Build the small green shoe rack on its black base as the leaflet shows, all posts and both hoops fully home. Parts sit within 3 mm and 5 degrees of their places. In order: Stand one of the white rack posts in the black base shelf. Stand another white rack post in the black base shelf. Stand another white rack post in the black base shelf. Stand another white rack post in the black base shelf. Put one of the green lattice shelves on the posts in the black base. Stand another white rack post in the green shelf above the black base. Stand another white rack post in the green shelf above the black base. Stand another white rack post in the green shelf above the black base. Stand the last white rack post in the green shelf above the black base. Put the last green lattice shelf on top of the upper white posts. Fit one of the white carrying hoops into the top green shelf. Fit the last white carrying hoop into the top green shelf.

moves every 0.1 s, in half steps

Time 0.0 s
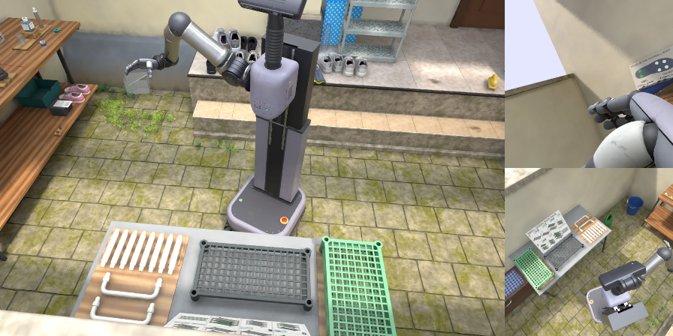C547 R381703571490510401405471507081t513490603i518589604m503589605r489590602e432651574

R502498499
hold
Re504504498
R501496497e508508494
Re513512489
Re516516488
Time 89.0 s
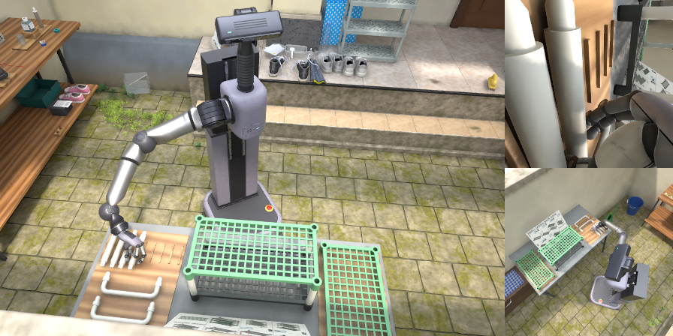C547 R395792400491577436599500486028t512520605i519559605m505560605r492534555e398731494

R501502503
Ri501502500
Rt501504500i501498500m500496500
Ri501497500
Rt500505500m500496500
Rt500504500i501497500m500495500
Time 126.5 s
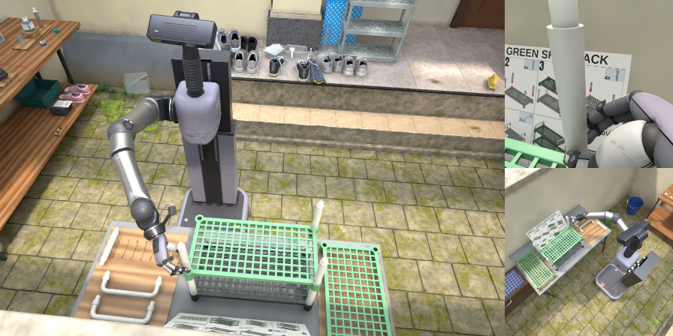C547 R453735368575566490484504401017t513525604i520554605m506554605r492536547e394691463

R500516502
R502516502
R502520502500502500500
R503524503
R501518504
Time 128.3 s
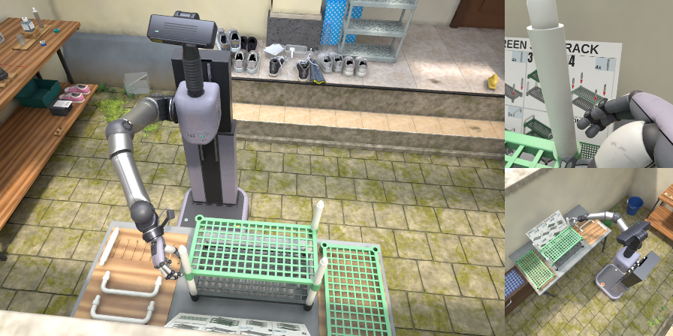C547 R449740369574566487480503402033t513517604i520562605m505563605r492535551e392691463

R453492510484480520500m500499500r500499504
R459496511479472527500t499499500
R462500512478470529500r500500502e455522508
R462506514478470529500e453524510
R459510517478472529500e455526508
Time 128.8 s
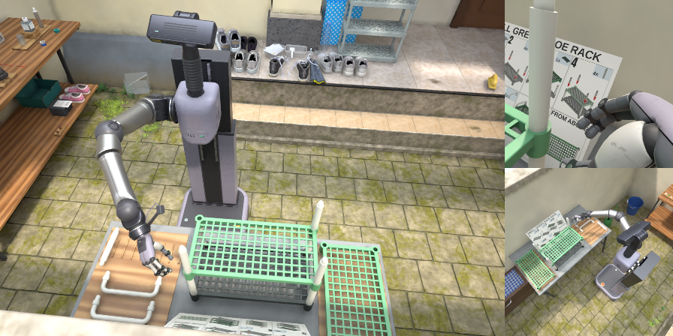C547 R439741371561578490502486401033t512516604i520562605m505562605r492534555e382694465

R457516519478472529500e455524512
R456520522480472529500e456524514
R454522522480470529500e456526516
R450526525478470529500
R447530528478470529500
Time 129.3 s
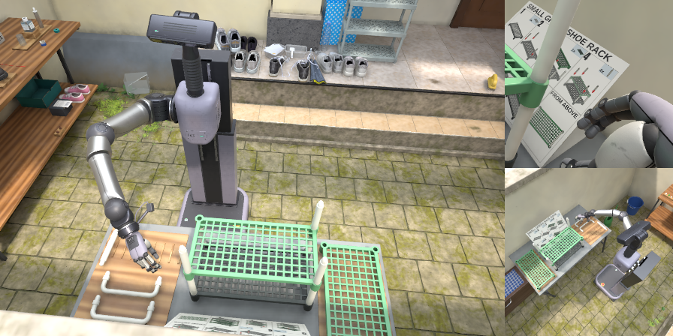C547 R428746376545589488528473408033t512516604i520562605m505562605r492534555e372700468

R445532530478472529500
R444534533478472529500
R440538535480470529500
R436540536480470529500
R432542537480470529500
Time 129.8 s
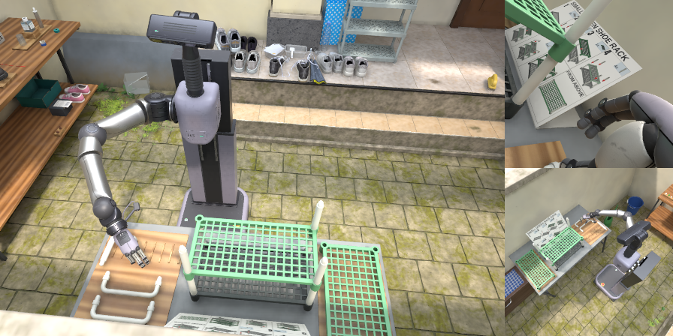C547 R414755383528594480554468422033t512516604i520562605m505562605r492534555e361706475

R430542537478472529500
R428542538478472529500
R427542540478472529500
R423542541478470529500
R423542541478470529500
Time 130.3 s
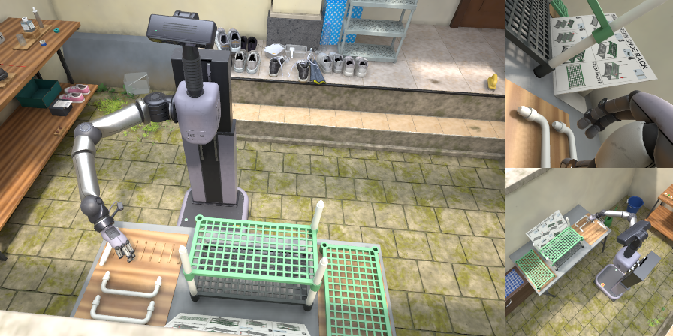C547 R396765391512594468576471442033t512516604i520562605m505562605r492534555e352713484

R421542542478470529500
R422540539478472529500
R424536539477472527500
R428534536477472527500
R431532533478472529500
